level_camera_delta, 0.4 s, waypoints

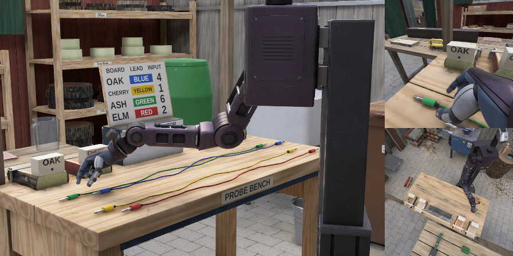R -310 437 1480, -39 77 -51, -76 4 64, 21, tips 12 16 105, 13 63 106, 6 37 62, -8 34 56, -18 33 50. Base. Camera 478, 0 19 98, 100 0 0

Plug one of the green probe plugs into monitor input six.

R478530473501500501499t500500500i500500500m500500500r500500500l500500500
